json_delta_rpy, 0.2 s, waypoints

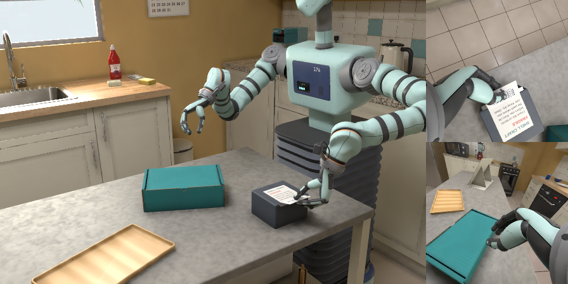R 605 -23 190, 25 49 -84, 89 -46 0, 18, tips 13 24 104, 18 54 105, 3 55 105. L 521 377 83, 47 -70 -54, -2 -62 79, 0, tips 13 -32 105, 18 -43 105, 4 -42 105. Base. Camera 1227 1062 605, -51 -79 -34, -84 55 -3

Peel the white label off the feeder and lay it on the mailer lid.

{"right": {"position": {"x": -0.6, "y": -0.6, "z": 0.3}, "rotation": {"roll": 0.1, "pitch": 0.2, "yaw": 0.0}, "grip": 0.21, "thumb": {"thumb_x": 0.0, "thumb_y": 0.4, "thumb_z": -0.5}, "index": {"index_x": 0.0, "index_y": 0.1, "index_z": 0.0}, "middle": {"middle_x": 0.0, "middle_y": -0.3, "middle_z": -0.8}}, "left": {"position": {"x": 0.0, "y": 0.0, "z": 20.0}, "rotation": {"roll": 0.1, "pitch": -0.1, "yaw": -0.5}, "thumb": {"thumb_x": 0.8, "thumb_y": -13.7, "thumb_z": -5.4}, "index": {"index_x": -1.0, "index_y": 9.3, "index_z": -3.6}, "middle": {"middle_x": 0.0, "middle_y": 3.8, "middle_z": -2.7}}, "base": {"forward": 0.5, "left": 0.7, "turn_left": 0.0}}
